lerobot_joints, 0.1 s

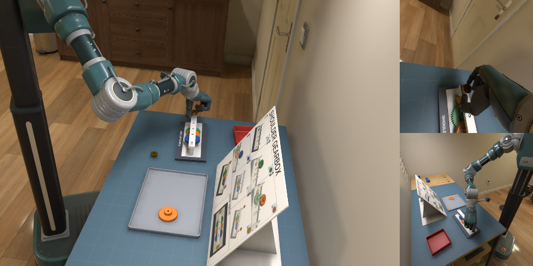R joints 24 48 -49 100 44 -46 8, 501 -151 62, -1 0 -100, 83 55 0, 17, tips 17 25 106, 17 69 108, 7 44 74, -10 40 65, -21 39 58. Torso joints 826. Base. Camera 84 -1275 801, 30 77 -57, 94 -32 7
{"j1.pos": 24.0, "j2.pos": 48.0, "j3.pos": -49.2, "j4.pos": 100.5, "j5.pos": 44.2, "j6.pos": -46.0, "j7.pos": 8.4, "grip.pos": 18, "thumb_x.pos": 17.0, "thumb_y.pos": 24.6, "thumb_z.pos": 106.5, "index_x.pos": 17.3, "index_y.pos": 69.0, "index_z.pos": 107.7, "middle_x.pos": 6.6, "middle_y.pos": 43.9, "middle_z.pos": 74.2, "ring_x.pos": -9.6, "ring_y.pos": 40.2, "ring_z.pos": 65.5, "little_x.pos": -21.4, "little_y.pos": 39.5, "little_z.pos": 58.0, "t1.pos": 826.4, "forward.pos": 0.0, "left.pos": 0.0, "turn_left.pos": 0.0}

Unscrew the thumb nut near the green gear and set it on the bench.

{"j1.pos": 16.2, "j2.pos": 41.0, "j3.pos": -41.3, "j4.pos": 105.4, "j5.pos": 19.2, "j6.pos": -58.9, "j7.pos": 38.2, "grip.pos": 18, "thumb_x.pos": 17.0, "thumb_y.pos": 24.7, "thumb_z.pos": 106.5, "index_x.pos": 17.3, "index_y.pos": 69.1, "index_z.pos": 107.8, "middle_x.pos": 6.6, "middle_y.pos": 43.9, "middle_z.pos": 74.3, "ring_x.pos": -9.6, "ring_y.pos": 40.2, "ring_z.pos": 65.8, "little_x.pos": -21.1, "little_y.pos": 39.5, "little_z.pos": 59.1, "t1.pos": 826.3, "forward.pos": 0.0, "left.pos": 0.0, "turn_left.pos": 0.0}
